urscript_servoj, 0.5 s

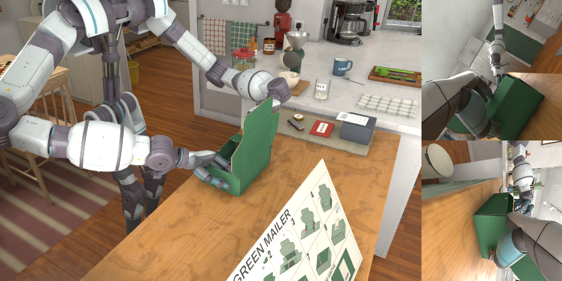R joints 50 67 -67 108 81 -11 -81, 672 -264 39, 80 3 -60, 0 100 4, 3, tips 20 50 150, 29 74 153, 5 73 155. L joints 46 25 -38 86 106 -61 -94, 693 -41 92, 29 -62 -73, 32 78 -53, 62, tips 21 -17 154, 30 -99 155, 6 -99 155. Torso joints 552. Base. Camera 1045 -1024 725, -42 74 -52, 88 48 -2
servoj([0.8797, 1.1610, -1.1678, 1.8807, 1.4115, -0.1853, -1.4209]) # right
rq_move(248) # right
set_thumb([0.020, 0.050, 0.150]) # right
set_index([0.029, 0.074, 0.153]) # right
set_middle([0.005, 0.073, 0.155]) # right
servoj([0.8103, 0.4416, -0.6563, 1.4928, 1.8426, -1.0674, -1.6417]) # left
rq_move(123) # left
set_thumb([0.021, -0.017, 0.154]) # left
set_index([0.030, -0.099, 0.155]) # left
set_middle([0.006, -0.099, 0.155]) # left
set_torso([0.552])
set_base([0.000, 0.000, 0.0000])

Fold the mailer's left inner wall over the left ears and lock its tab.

servoj([0.8770, 1.1599, -1.1726, 1.8783, 1.4264, -0.1638, -1.4499]) # right
rq_move(255) # right
set_thumb([0.024, 0.071, 0.142]) # right
set_index([0.029, 0.067, 0.150]) # right
set_middle([0.006, 0.057, 0.147]) # right
servoj([0.8025, 0.4747, -0.7129, 1.5818, 1.6623, -0.9546, -1.5788]) # left
rq_move(122) # left
set_index([0.029, -0.100, 0.155]) # left
set_base([0.000, 0.000, -0.0006])
